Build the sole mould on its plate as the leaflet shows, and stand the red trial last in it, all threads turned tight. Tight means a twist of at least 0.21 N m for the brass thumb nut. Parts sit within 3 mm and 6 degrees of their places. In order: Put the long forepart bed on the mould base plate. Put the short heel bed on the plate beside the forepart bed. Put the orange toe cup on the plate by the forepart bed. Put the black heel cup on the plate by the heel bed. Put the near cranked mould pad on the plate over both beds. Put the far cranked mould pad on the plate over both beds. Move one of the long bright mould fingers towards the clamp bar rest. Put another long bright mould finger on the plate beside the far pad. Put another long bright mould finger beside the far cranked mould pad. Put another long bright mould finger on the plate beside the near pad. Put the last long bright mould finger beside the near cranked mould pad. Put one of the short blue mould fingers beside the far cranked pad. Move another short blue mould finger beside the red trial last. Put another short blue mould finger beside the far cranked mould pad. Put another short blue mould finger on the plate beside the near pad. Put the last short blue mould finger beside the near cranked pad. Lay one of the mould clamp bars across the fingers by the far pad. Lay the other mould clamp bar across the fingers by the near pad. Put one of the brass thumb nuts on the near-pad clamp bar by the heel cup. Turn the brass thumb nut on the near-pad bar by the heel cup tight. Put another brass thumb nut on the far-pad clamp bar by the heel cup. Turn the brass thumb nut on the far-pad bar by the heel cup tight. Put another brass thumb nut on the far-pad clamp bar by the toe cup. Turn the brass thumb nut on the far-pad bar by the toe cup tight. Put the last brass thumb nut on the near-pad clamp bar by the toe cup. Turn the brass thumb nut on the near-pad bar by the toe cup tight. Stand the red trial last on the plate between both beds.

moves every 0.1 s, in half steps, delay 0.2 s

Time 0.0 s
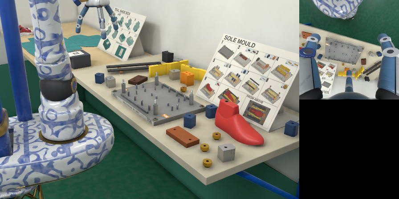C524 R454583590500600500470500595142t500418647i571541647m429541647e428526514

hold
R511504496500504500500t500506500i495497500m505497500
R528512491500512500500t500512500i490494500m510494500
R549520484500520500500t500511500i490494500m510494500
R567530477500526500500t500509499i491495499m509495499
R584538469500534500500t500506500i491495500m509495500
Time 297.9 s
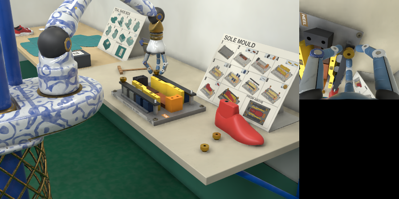C524 R507648664499600500586501551039t500472646i524514647m476514646e448542630

R498500499500384500500
R501498498502384501500
R500498500502386501500e523492480
R500498500500384500500
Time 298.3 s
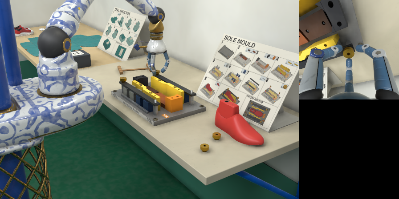C524 R507648664499600500514500599039t500472646i524514647m476514646e453539624

R500500500501382498500
R501502498501410498500
R500504500500460500500
R499504502
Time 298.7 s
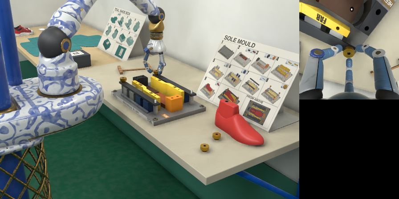C524 R507648664499600500433500574039t500472646i524514647m476514646e458537620

hold
hold
R498500499500500500500
hold
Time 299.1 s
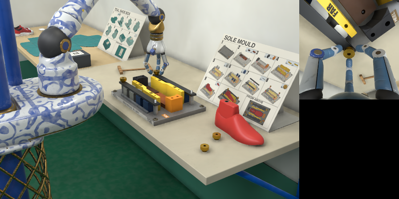C524 R507648664499600500426500567039t500472646i524514647m476514646e458538620

Rt500505500i495497500m504497500
Rt500510500i490494500m509495500
Rt500511500i489494500m510494500
Rt500503500i498499499m502499500
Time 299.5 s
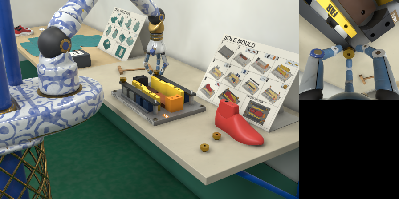C524 R507649664499600500426500567035t500475646i522513647m478513646e458538620

Rt500506496i491494494m507496495
Rt500513493i482489488m516491490
Rt500514493i481489489m516490490
Rt500513494m515491492
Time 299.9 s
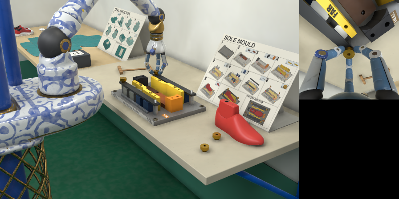C524 R507649664499600500426500567025t500479646i518510646m483510646e458538620

R502498501500526500500i483490490
R502498501500570500500
R500498500500602500500t500514493i481489489m515490491e476506522
R500498500500612500500t500516492i478488487m517489489
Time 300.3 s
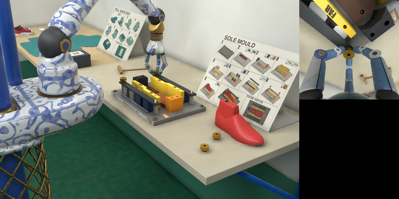C524 R507649664499600500437500578023t500480646i517510646m484510645e457538621

R500498500500612500500t500518491i476487485m520487487
R500498500500610500500t500519490i475486484m521487486
R500498500500612500500e473512525
R500498500500612500500
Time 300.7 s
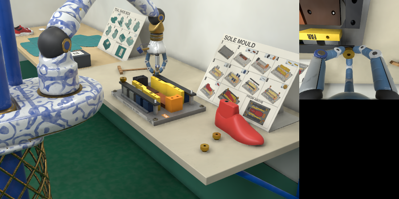C524 R507649664499600500517500599023t500480646i517509646m484510645e452540626

R500498500500612500500
R498498499500610500500
R497498500499602502500e476518522
R499498502499590502500
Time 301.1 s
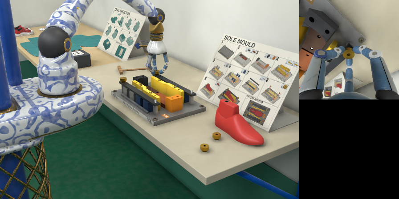C524 R507649664500600500586500552022t500480645i517509646m484510645e446543631

R499498502500582500500
R497498500500576500500
R497498500500574500500m521485486
R499498502498576499500
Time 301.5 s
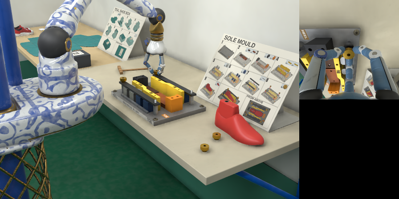C524 R507649664499600500599501486022t500480645i517509646m484510645e443546634

R499498502500578500500e482518517
R497498500500578500500
R498498503500578500500
R498498503500576500500i475488484m518482486
